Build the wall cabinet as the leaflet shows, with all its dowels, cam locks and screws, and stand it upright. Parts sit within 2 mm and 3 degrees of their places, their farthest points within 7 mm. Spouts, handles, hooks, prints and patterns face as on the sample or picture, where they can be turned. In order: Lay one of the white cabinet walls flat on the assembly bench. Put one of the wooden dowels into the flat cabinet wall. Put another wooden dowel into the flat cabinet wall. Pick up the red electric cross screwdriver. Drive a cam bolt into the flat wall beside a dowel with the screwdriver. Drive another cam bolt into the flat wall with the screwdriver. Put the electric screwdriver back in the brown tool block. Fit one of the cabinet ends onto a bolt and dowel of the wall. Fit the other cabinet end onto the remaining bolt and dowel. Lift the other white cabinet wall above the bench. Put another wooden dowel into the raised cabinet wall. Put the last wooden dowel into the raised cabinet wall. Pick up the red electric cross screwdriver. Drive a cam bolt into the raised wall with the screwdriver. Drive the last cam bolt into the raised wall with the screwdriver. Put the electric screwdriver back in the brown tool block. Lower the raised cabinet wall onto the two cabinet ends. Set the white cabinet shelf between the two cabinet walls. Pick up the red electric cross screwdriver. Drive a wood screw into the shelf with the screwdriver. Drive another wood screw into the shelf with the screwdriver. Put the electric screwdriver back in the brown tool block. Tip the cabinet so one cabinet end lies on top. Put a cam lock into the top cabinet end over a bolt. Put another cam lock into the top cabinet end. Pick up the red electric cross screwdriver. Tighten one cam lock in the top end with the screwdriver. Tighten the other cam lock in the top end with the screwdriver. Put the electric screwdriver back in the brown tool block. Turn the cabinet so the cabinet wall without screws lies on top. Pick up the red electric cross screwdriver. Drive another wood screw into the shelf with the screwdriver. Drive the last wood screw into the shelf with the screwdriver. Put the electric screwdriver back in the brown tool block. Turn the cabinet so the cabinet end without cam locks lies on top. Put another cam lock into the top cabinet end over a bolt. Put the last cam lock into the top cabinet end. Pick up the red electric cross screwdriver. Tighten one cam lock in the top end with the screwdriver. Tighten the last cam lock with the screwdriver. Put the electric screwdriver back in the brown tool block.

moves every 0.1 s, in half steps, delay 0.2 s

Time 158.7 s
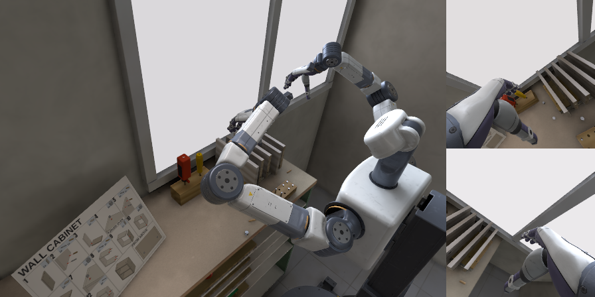C539 R586660544500600500431500572096t515488623i521606624m504606625r487607622l472604602e673656534 L530669476500600500569500428096t515512623i521394624m504394625r487393622l472396602e506646389

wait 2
Ri501500500r500489501l500498501
Ri502500500m501500500r500458494l502476507
Ri502500500m502500500r502437467l506446496
Rm502500500r503450448l507439468
Rr502477457l504463454
Rl502489463
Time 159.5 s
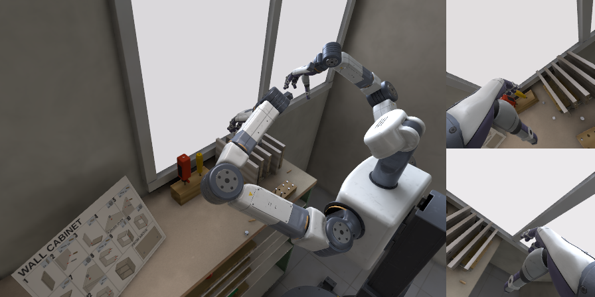C539 R586660544500600500431500572096t515488623i523605624m505606625r488562613l474577609e673656534 L530669476500600500569500428096t515512623i521394624m504394625r487393622l472396602e506646389

Rl500501484
Rr500501495
Rl500500498
Li501500500r500511501l500502501
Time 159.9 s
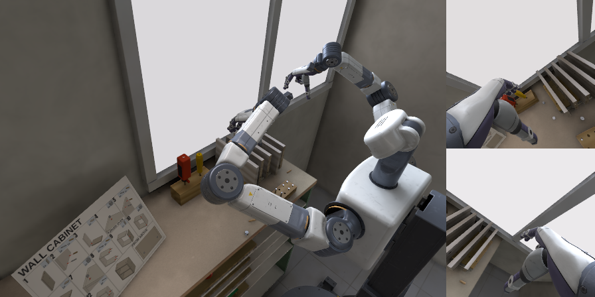C539 R586660544500600500431500572096t515488623i523606624m506606625r490539571l479539561e673656534 L530669476500600500569500428096t515512623i521394624m504394625r487393622l472396602e506646389

Li502500500m501500500r500542494l502524507
Li502500500m502500500r502563467l506554496
Lr503551448l507561468
Lr502523457l505538455
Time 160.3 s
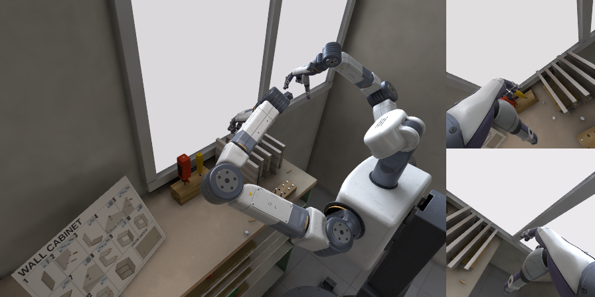C539 R586660544500600500431500572096t515488623i523606624m506606625r490540566l478539560e673656534 L530669476500600500569500428096t515512623i522395624m504394625r487410622l472403605e506645389

Ll501510466
Ll500499484
Rt500501500i500499500m500499500 Lt500499500i501501500m500501500r500499495
R500492500t500512501i500485501m500488500 L500492500t500488501i501515501m500512500l501500496
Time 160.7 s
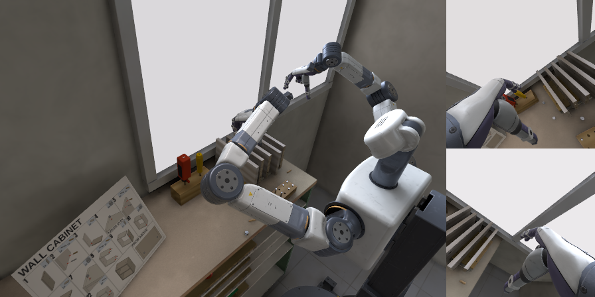C539 R586660544500600500431500572096t515488623i523606624m506606625r490540566l478539560e673656534 L530669476500600500569500428096t515512623i523394624m506394625r490461571l479462566e506645389

R500482500 L500482500i500515501
R500480500t500514501i501487500m500488500 L500480500t500486501i500513500m500512500
Rt500511500i501489500m500488500 Lt500488500i500512500m500512500
R500496500t500512500i500488500m500488500 L500496500t500487500i500512500m500512500
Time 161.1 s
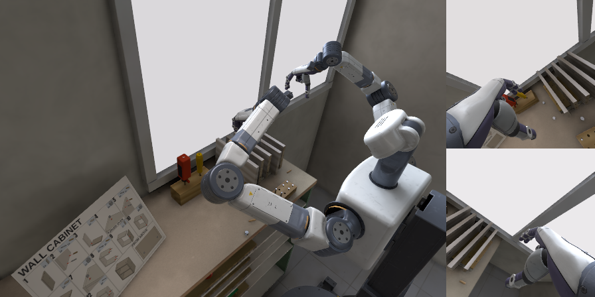C539 R586659544500600500431500572082t515497624i523593626m506597625r490540566l478539560e673655534 L530668476500600500569500428082t515503624i524407626m506403625r490460566l479461560e506645389

Rt500512500i500488500m500488500 Lt500488500i500512500m500512500
Rt500511500i500488500m500488500 Lt500488500i500512500m500512500
Rt500510500i500489500m500488500 Lt500490500i500511500m500512500
R500498500t500509500i500495500m500489500 L500498500t500491500i500505500m500511500
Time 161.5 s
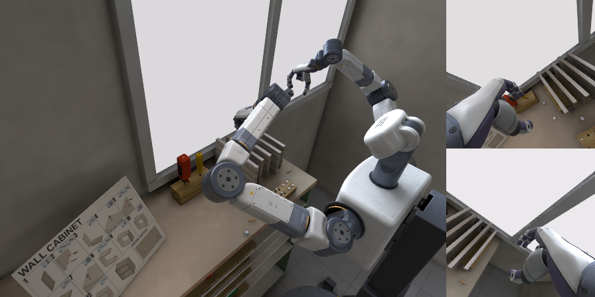C539 R586657544500600500431500572054t515511624i524579625m506583625r490540566l478539560e672654534 L530666476500600500569500428053t515488624i524421625m506418625r490460566l479461559e506644389

R500490500t500508500i500496500m500495500e500490500 L500490500t500496500i500504500m500505500e500488500
R500478500t500503500m500497500e500476500 L500478500t500497500m500504500e500476500
R500466500t500499500i500499500e500464500 L500466500t500501500i500501500m500501500e499464498
R502456499t500507498i499496499m500495498r500500499l501500499e500456500 L502456499t500491498i499504499m500505498r500500499l500500499e500458500
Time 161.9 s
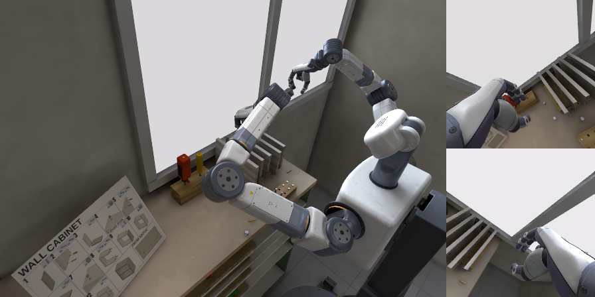C539 R586656544500600500431500572031t515523625i524569625m506569625r490540566l478539560e672654534 L530665476500600500569500428031t515477625i524431625m506431625r490460566l479461559e506644389

R502446499t500502500i500499500m500499500l501500500e499450498 L502446499t500499500i500501500m500501500r501500500l500500501e503452500
R499444498t500507498i500497499m500497499r500500499l500500499e496450498 L500444500t501491498i500504499m500504499r500500499l500500499e503450500
R500450500t501511498i500495499m500495499r500500497l500500498e497452500 L500450500t501486496i499506498m500506498r500500497l500500497e501452502
R500452500t500498500i500502500m500501500r500500501l500500501e500454500 L500452500t500501500i500498500m501498500r499500500l501500500e500454500
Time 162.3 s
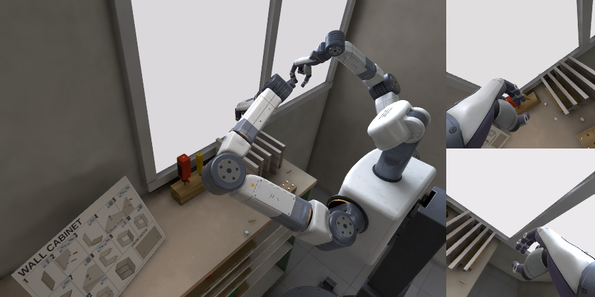C539 R586648544500600500431500572023t515527624i523566625m506566624r490540566l479539559e672646534 L530657476500600500569500428023t515472624i523435625m506434624r490460566l479461559e507636389

R501456502t500495502r500500501e500456500 L500456500t499507502r500500501l500500501e500456500
R500458500e500458500 L500458500m500495502r500500502e500458500
R500456500e500456500 L500458500l500500501e500456500
R500458500t500499500e500456500 L500458500e500456500
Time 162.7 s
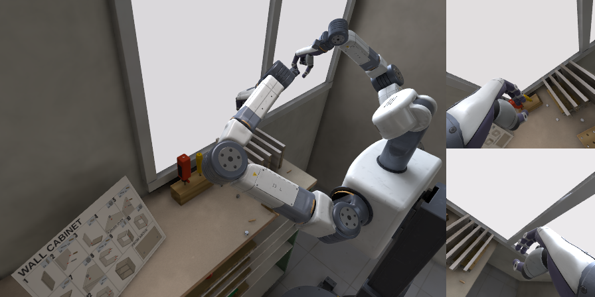C539 R586638544500600500431500572022t515529624i524566625m506566625r490540566l479539559e672636533 L530647476500600500569500428021t515470623i523434625m506434624r490460565l479461559e507626389

R500460500e501458502 L500458500e500458500
R500458500e500456500 L500456500e500456500
R500454500e500454500 L500454500e500454500
R500452500e500454500 L500454500e500454500
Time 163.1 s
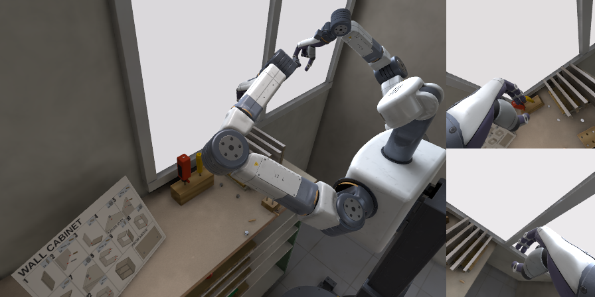C539 R586630544500600500431500572026t515526625i524568625m506567625r490540566l479539560e672628533 L530639476500600500569500428026t515474624i524433625m506432625r490460566l479461560e507618389

R500454500e500454500 L500454500e500456500
R500456500e500456500 L500456500e500456500
R500458500e500458500 L500458500e500456500
R500458500e500458500 L500458500e500456500
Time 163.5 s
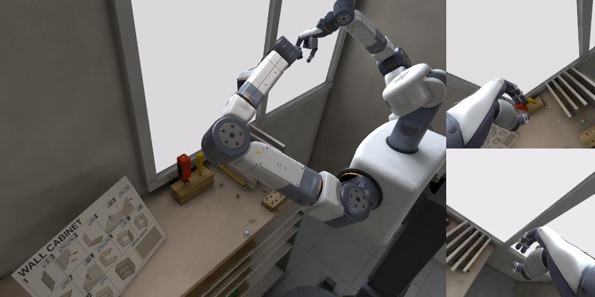C539 R586620544500600500431500572027t515526624i524568625m506567625r490540566l479539560e672619533 L530630476500600500569500428026t515474624i524433625m506432625r490460566l479461560e507609389

R500456500e500456500 L500456500e500456500
R500456500e500456500 L500456500e500456500
R500458500e501458502 L500460500e499458498
R500466500e504460502 L500466500e497460500
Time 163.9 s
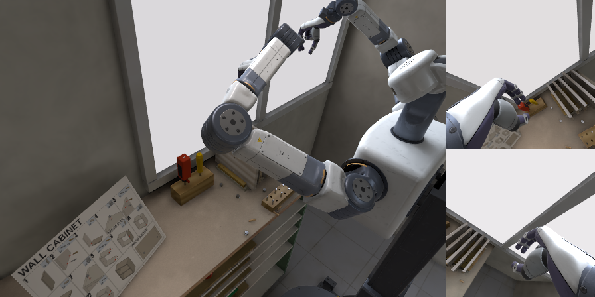C539 R586612544500600500431500572027t515526624i524568625m506567625r490540566l479539560e672610533 L530621476500600500569500428026t515474624i524433625m506432625r490460566l479461560e507600389

R500476500e506470501 L500476500e496468498
L500488500
hold
hold
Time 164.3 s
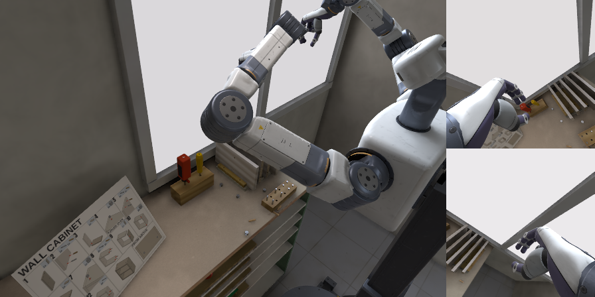C539 R586605544500600500431500572027t515526624i524568625m506567625r490540566l479539560e672603534 L530614475500600500569500428026t515474624i524433625m506432625r490460566l479461560e506592389

R498498501
hold
hold
B500502500
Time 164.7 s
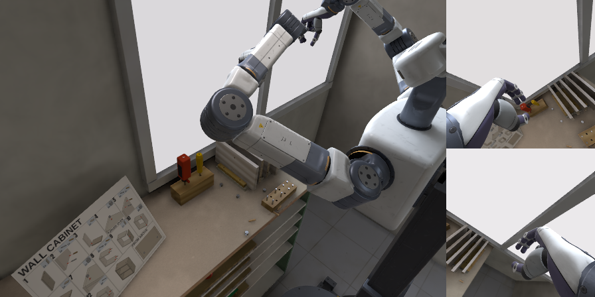C539 R586605544500600500431500572027t515526624i524568625m506567625r490540566l479539560e672602534 L530614476500600500569500428026t515474624i524433625m506432625r490460566l479461560e506592389

B500510500
B500522500
B500535500
B500546500
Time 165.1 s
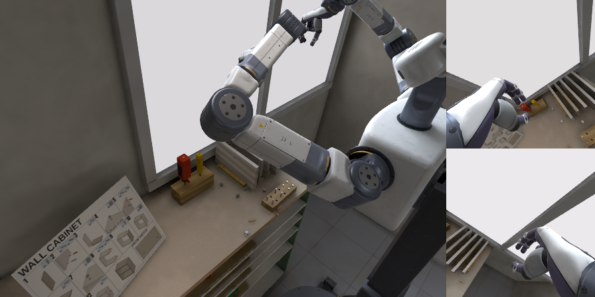C539 R586605544500600500431500572027t515526624i524568625m506567625r490540566l479539560e671602533 L530614475500600500569500428026t515474624i524433625m506432625r490460566l479461560e505592388

B500555500
B500561501
B500563501
B500563500
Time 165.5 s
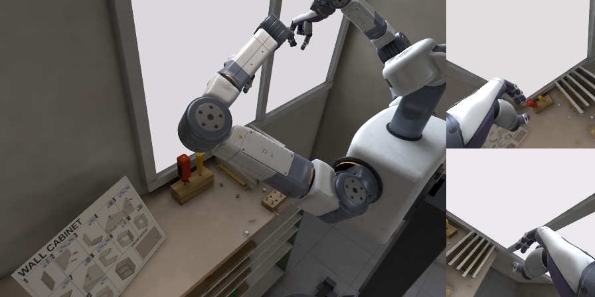C539 R572605531500600500431500572027t515526624i524568625m506567625r490540566l479539560e658602520 L516614462500600500569500428026t515474624i524433625m506432625r490460566l479461560e492592376

B500560500
B500554500
B500546500
B500536500
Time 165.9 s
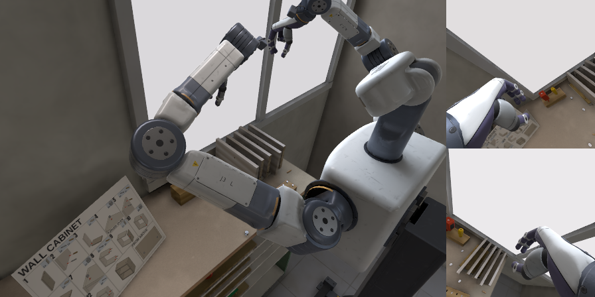C539 R552605511500600500431500572027t515526624i524568625m506567625r490540566l479539560e638602501 L496614442500600500569500428026t515474624i524433625m506432625r490460566l479461560e472592356

B500524500
B500510500
hold
hold
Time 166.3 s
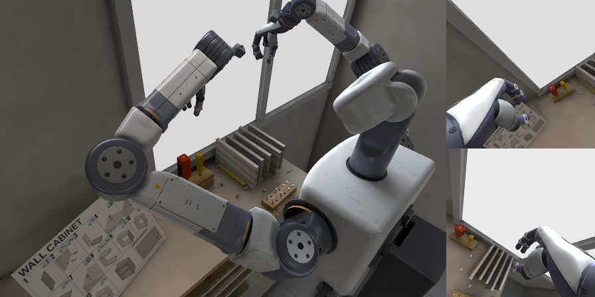C539 R539604499501600500431500572027t515526624i524568625m506567625r490540566l479539560e626602490 L483614430501600501569500428026t515474624i524433625m506432625r490460566l479461560e460592345

hold
hold
hold
L492500494
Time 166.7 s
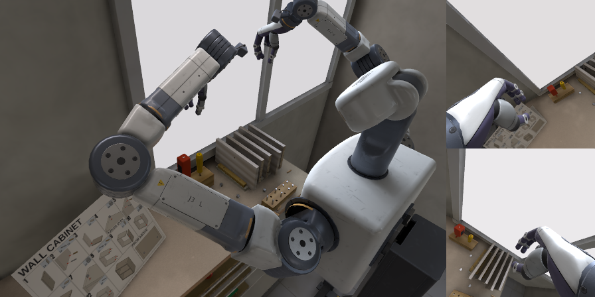C539 R541605501500600500431500572027t515526624i524568625m506567625r490540566l479539560e626602490 L485614432500600500569500428026t515474624i524433625m506432625r490460566l479461560e460592345

hold
hold
hold
hold
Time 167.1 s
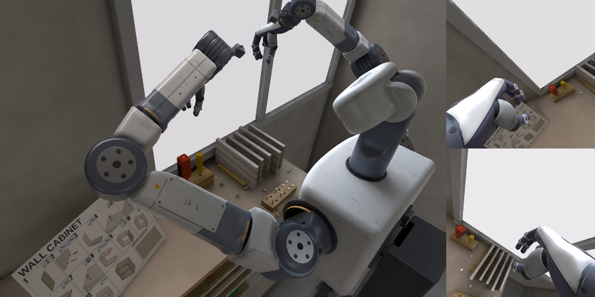C539 R539604499500600500431500572027t515526624i524568625m506567625r490540566l479539560e626602490 L483614431500600500569500428026t515474624i524433625m506432625r490460566l479461560e460592345

hold
R496500495
R495502494497498500500
R494508492494496502500
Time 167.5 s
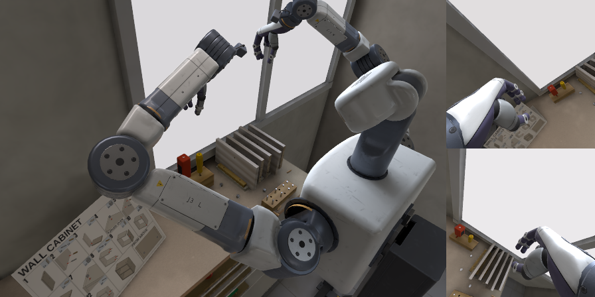C539 R540605500500600500431500572027t515526624i524568625m506567625r490540566l479539560e626602490 L484614432500600500569500428026t515474624i524433625m506432625r490460566l479461560e460592345

R491512489490494503500
R489516483485494504500e501504502
R484518474481492505500e501504502
R479520465477490506500e504508502
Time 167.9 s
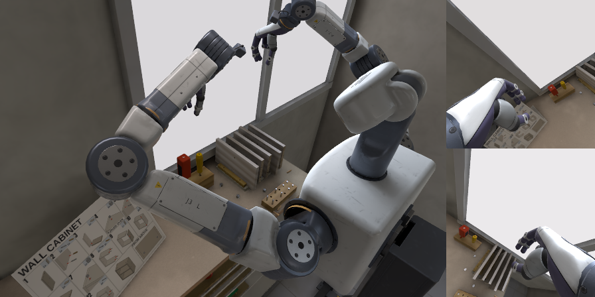C539 R539606498499600496429502570027t515526624i524568625m506567625r490540566l479539560e626603490 L484614431500600500569500428026t515474624i524433625m506432625r490460566l479461560e460592345

R477522460472486507500e500512503
R476522455468486508500e501516504
R475522451465486511500e501516504
R475520445458488512500e504516505
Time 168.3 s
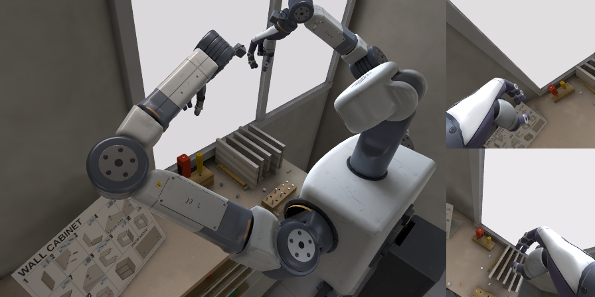C539 R535610491496598482424509565027t515526624i524568625m506567625r490540566l479539560e626604490 L484614431500600500569500428026t515474624i524433625m506432625r490460566l479461560e460592345

R476516440453488513500e504518505
R477508435449488514500e504520505
R478500433443490513500e504522505
R476490434438492513500e501522504
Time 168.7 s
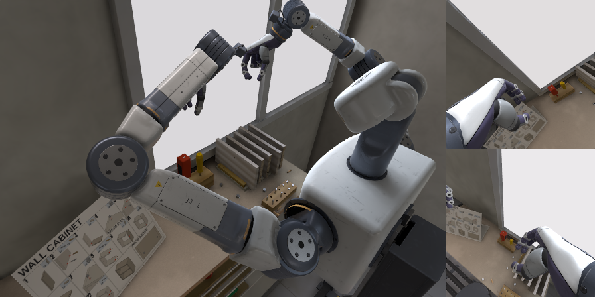C539 R530613480492589455418519554027t515526624i524568625m506567625r490540566l479539560e626607491 L484614431500600500569500428026t515474624i524433625m506432625r490460566l479461560e460592345

R477482438433496514500e504524505
R480472444429498512500e504526505
R481462456425500510500e508526504
R480454467420504510500e505528503
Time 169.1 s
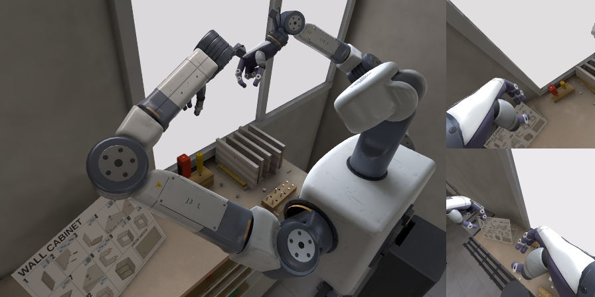C539 R525611465488563423413530539027t515526624i524568625m506567625r490540566l479539560e627612492 L484614431500600500569500428026t515474624i524433625m506432625r490460566l479461560e460592345

R480446483415508508500e508532504
R480442501413510505500e505530503
R477440522409514503500e510530502
R475446545407516497500e511528501
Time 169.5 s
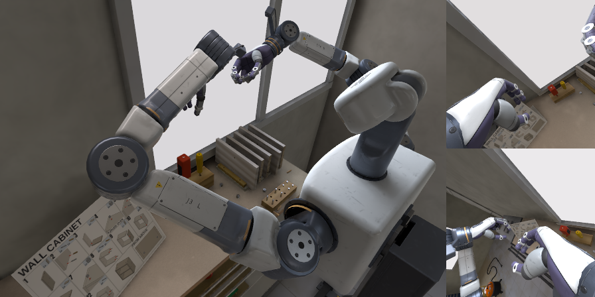C539 R521600457483514403411541521027t515526624i524568625m506567625r490540566l479539560e628617493 L484614431500600500569500428026t515474624i524433625m506432625r490460566l479461560e460592345

R473454564404518494500e508528501
R472468586403520490500e508532501
R471486602400524487500e510532499
R471508618399524482500e513530500
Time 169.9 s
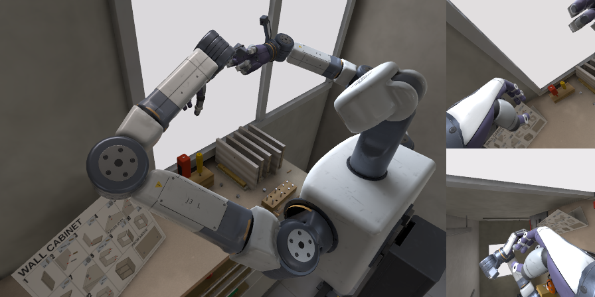C539 R516587465473455415413549502027t515526624i524568625m506567625r490540566l479539560e629622493 L484614431500600500569500428026t515474624i524433625m506432625r490460566l479461560e460592345

R471534628398524478500e514530498
R474560634397524474500e512528498
R477588631396524469500e513532497
R482610622398522468500e513526497
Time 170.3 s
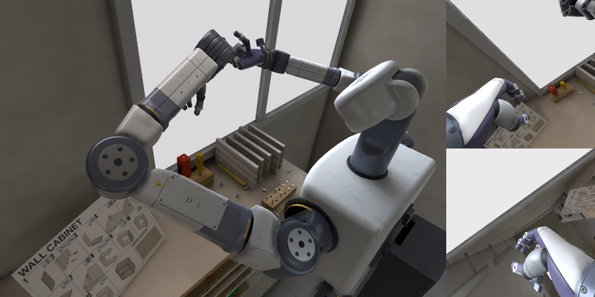C539 R509586489455417466417553481027t515526624i524568625m506567625r490540566l479539560e631628493 L484614431500600500569500428026t515474624i524433625m506432625r490460566l479461560e460591345

R490634610399520467500e515528496
R496654595398518465500e510524497
R503670578398518462500e512524495
R507680565400520458500
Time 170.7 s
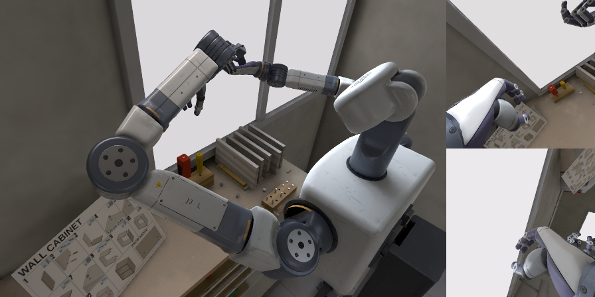C539 R505607516437428530424548457027t515526624i524568625m506567625r490540566l479539560e634634492 L484614431500600500569500428026t515474624i524433625m506432625r490460566l479461560e460592345

R509680552399520454500e496520498
R509666536405520452500e481512503
R508636522416518453500e468504506
R509610511426516455500e463508505
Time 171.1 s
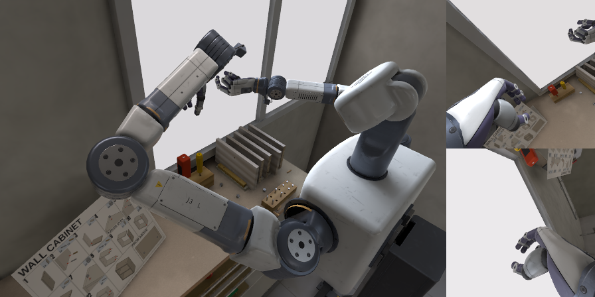C539 R506644532432484571428532438027t515526624i524568625m506567625r490540566l479539560e635638492 L484614431500600500569500428026t515474624i524433625m506432625r490460566l479461560e460592345

R513590500431516458500
R517576486435514460500
R520564478440512462500
R521552469444510464500
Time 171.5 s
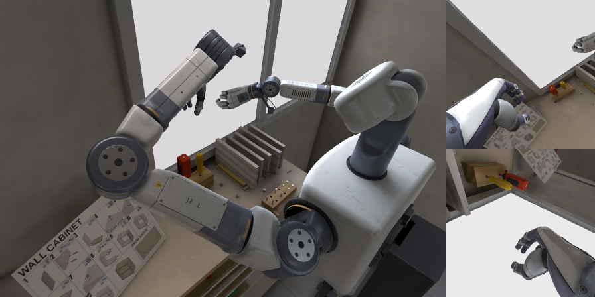C539 R508670534444543571428519433027t515526624i524568625m506567625r490540566l479539560e628640493 L484614431500600500569500428026t515474624i524433625m506432625r490460566l479461560e460592345

R522544464448508465500
R524534460450508469500
R522524458454506470500e472506500
R522514458459504472500
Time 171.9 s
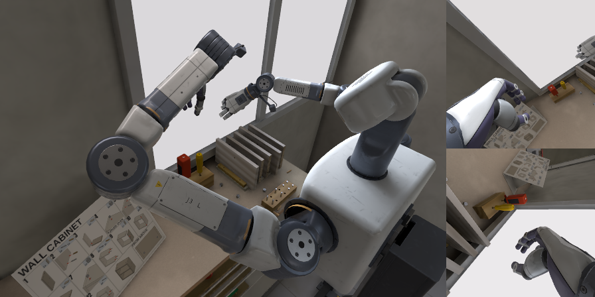C539 R513683528464579550427510432027t515526624i524568625m506567625r490540566l479539560e622639493 L484614431500600500569500428026t515474624i524433625m506432625r490460566l479461560e460592345

R521510459463502474500
R519504463465502477500
R517502467469502479500
R515498472475500482500
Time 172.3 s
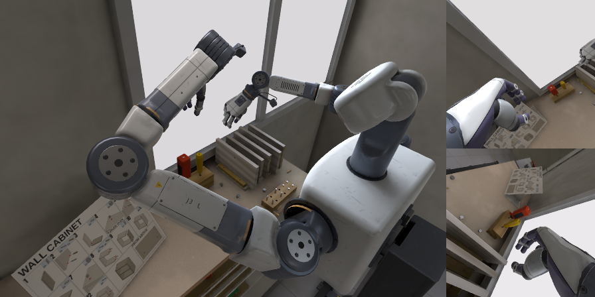C539 R518687519482595526426504432027t515526624i524568625m506567625r490540566l479539560e617640493 L484614431500600500569500428026t515474624i524433625m506432625r490460566l479461560e460592345

R514496476480500485500
R512496480483500488500
R510496484487500490500
R505496488489500493500
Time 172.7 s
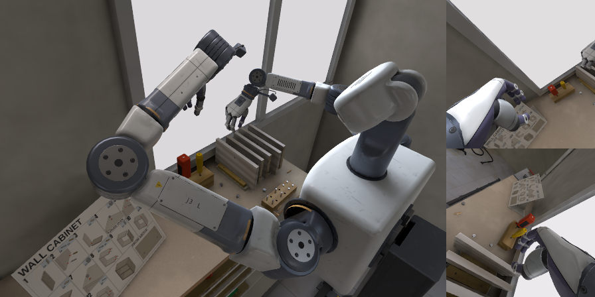C539 R522687512495600508426501432027t515526624i524568625m506567625r490540566l479539560e613640493 L484614431500600500569500428026t515474624i524433625m506432625r490460566l479461560e460592345

R502498493493500495500
hold
hold
hold
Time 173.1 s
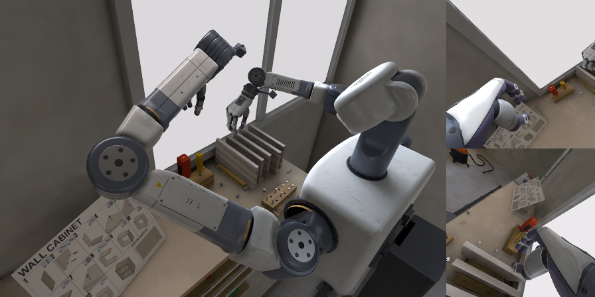C539 R523686509500600500426500432027t515526624i524568625m506567625r490540566l479539560e612639493 L484614431500600500569500428026t515474624i524433625m506432625r490460566l479461560e460592345

R503528500t500503499
R503558500t500508498i500498499m500498499r500500499l500500498
R503586500t500503499i500499500m500499500r501500500l500500499
R501592502t501507499i500497500m500497500r500500498l500501498
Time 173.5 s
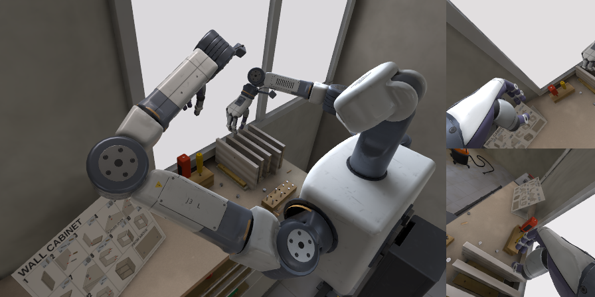C539 R523688509500600500426500432026t515526624i524568625m506567625r490540566l479539560e611640493 L484614431500600500569500428026t515474624i524433625m506432625r490460566l479461560e460592345

R501580502t501511497i499495499m500495498r500500497l501501497
R500556500t500495502i500500501m500501501r500500501l501500501
R500528500t499492502r500500502l500500502
Rt499490502l500500502
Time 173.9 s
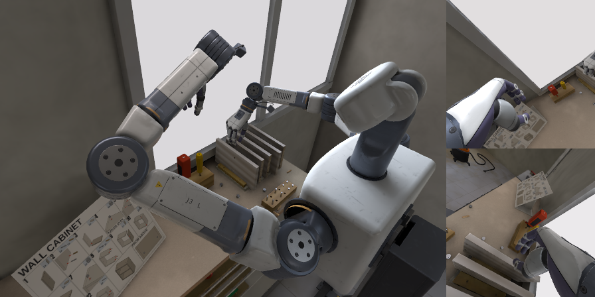C539 R524705509500600500426500432014t516535622i523564625m506564624r490540564l479540557e610648492 L484614431500600500569500428026t515474624i524433625m506432625r490460566l479461560e460592345

R500500500l500500501
hold
hold
R500526500
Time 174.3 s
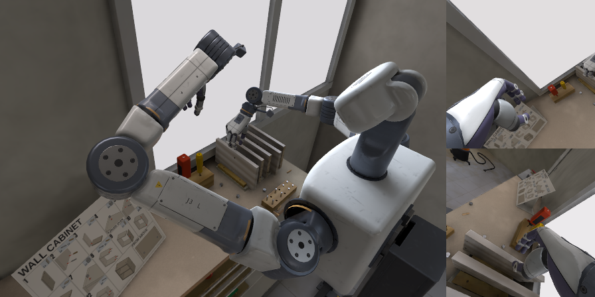C539 R524708509500600500426500432024t515527624i524566626m506567626r490540566l479539559e610650491 L484614431500600500569500428026t515474624i524433625m506432625r490460566l479461560e460592345

R502550499
R502564499
R500556500e489518493
R500544500
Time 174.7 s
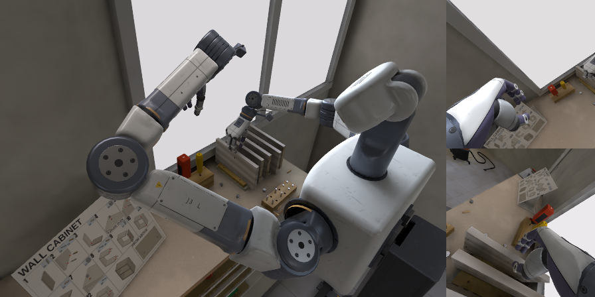C539 R524714509500600500426500432024t515527624i524566626m506567626r490540566l479539560e609652490 L484614431500600500569500428026t515474624i524433625m506432625r490460566l479461560e460592345

R500530500
R499520498
R500514500
R500508500
